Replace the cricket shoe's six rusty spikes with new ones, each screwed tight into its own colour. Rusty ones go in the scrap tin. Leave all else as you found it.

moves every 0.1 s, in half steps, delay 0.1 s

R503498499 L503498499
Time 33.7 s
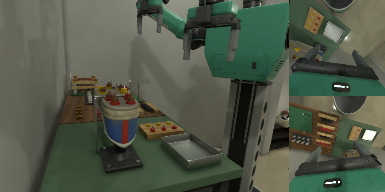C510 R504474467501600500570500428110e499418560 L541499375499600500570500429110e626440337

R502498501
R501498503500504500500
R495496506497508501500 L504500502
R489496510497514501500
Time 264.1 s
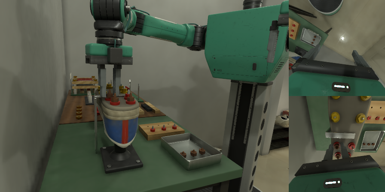C510 R479527371500600500585500553025e486462465 L587499355500600500570500429110e677447330

hold
hold
hold
hold
R501496503500450500500
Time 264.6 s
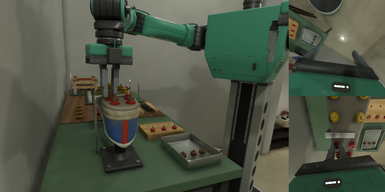C510 R479527371500600500586500552015e486462465 L587499355500600500570500429110e677447330

R501496503500400500500
R501496503500380500500
R503496504499380502500
R502496505499378502500
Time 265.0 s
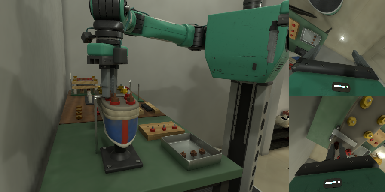C510 R479527371500600500533500594015e486463465 L587499355500600500570500429110e677447330

R502496505501378503500
R502496505502378501500
R502496505500378500500
R502496505500380500500
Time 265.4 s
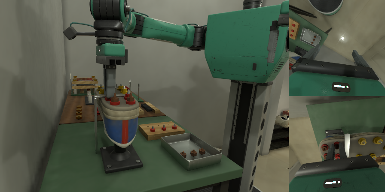C510 R479527371500600500447500585015e485464465 L587499355500600500570500429110e677447330

R502496505499378502500
R501496507501378503500
R501496507502378501500
R501496507502380501500
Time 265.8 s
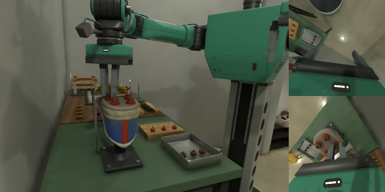C510 R479527371499600500401500511015e485466465 L587499355500600500570500429110e677447330

R501496507500380500500e503500495
R499496506500378500500
R499496506501378503500
R499496506501380503500
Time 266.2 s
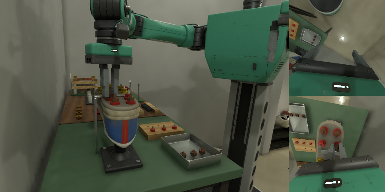C510 R479527371500600499430500429015e485466465 L587499355500600500570500429110e677447330

R499496506501380503500
R499496506501380503500
R497496505501380503500
R497496505502378501500
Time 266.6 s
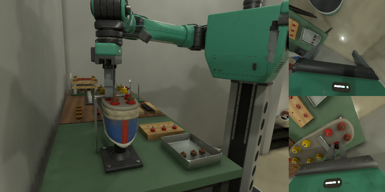C510 R479527371500600500511500401015e485467465 L587499355500600500570500429110e677447330

R497496505499380502500
R498496504499394502500
R498496504499416502510
R498498504499450502500
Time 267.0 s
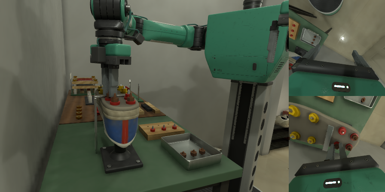C510 R479527371500600500580500440015e485468465 L587499355500600500570500429110e677447330

hold
hold
R501498503
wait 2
R501498503500550500500
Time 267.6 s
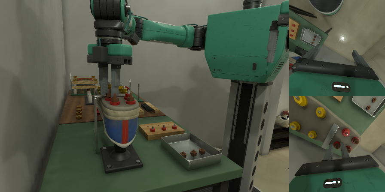C510 R479527371500600500588500452025e485468466 L587499355500600500570500429110e677447330

R501498503501600498500
R501498503499618497500
R500498504498620499500e502494496
R500498504500622500500
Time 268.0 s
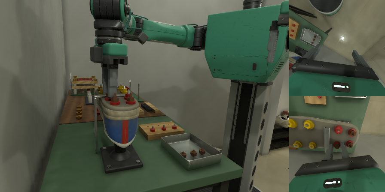C510 R479527371500600500548500412025e485468465 L587499355500600500570500429110e677447330

R501496503500622500500
R501498503498620499500
R501498503498620499500
R500498504498622499500
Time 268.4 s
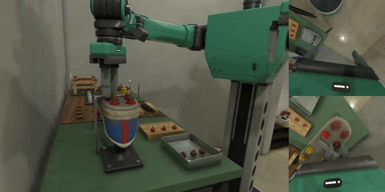C510 R479526371500600500461500408025e485466465 L587499355500600500570500429110e677447330

R501498503498622499500
R501498503498622499500
R501498503501620498500
R501498503501620498500e506492492
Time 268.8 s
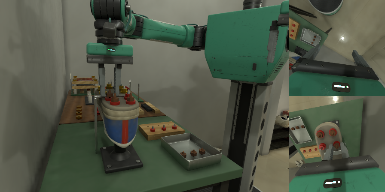C510 R479526371500600500404500473025e485466465 L587499355500600500570500429110e677447330

R501498503498620499500
R501498503498620499500
R500498504500622500500
R498498504500622500500
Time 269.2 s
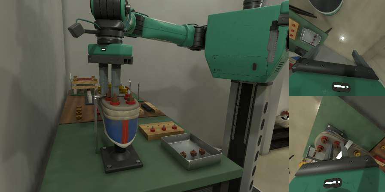C510 R479527371500600500419500558025e485464465 L587499355500600500570500429110e677447330

R501498503498622499500
R501498503498622499500
R501496503500620500500
R501498503501620498500
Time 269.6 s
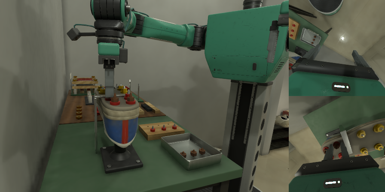C510 R479527371500600500495500600025e485464465 L587499355500600500570500429110e677447330

R501498503499618497500
R501500503498604499500
R500498504500584500500e505490494
R500498504500550500500
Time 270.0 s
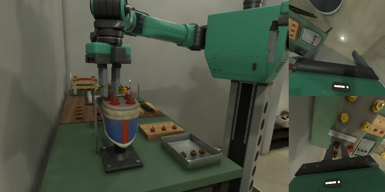C510 R479527371500600500571500570025e485463465 L587499355500600500570500429110e677447330

R501496503500518500475
hold
hold
hold
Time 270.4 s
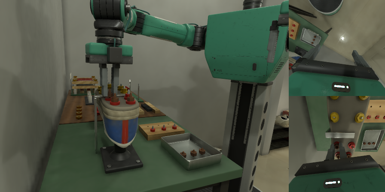C510 R479527371500600500585500552015e486461465 L587499355500600500570500429110e677447330

hold
hold
R501498503500450500500
R501498503500400500500
R501498503500382500500
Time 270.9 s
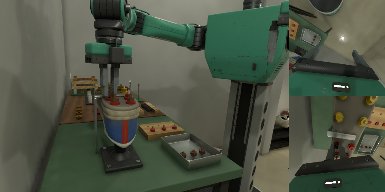C510 R479526371500600500570500572015e486461465 L587499355500600500570500429110e677447330

R503498504500380500500
R503498504499378502500
R502498505499378502500
R502498505502378501500
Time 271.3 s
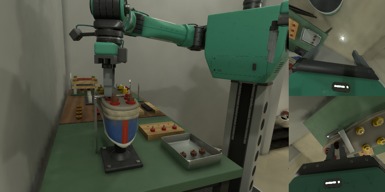C510 R479526371500600499488500599015e485463465 L587499355500600500570500429110e677447330

R502498505502378501500
R502498505500380500500
R502498505499378502500
R501498507501378503500
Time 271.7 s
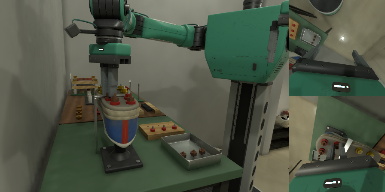C510 R479526371500600500415500553015e485465465 L587499355500600500570500429110e677447330

R501498507502378501500
R501498507502380501500
R501498507499380502500
R499498506500380500500
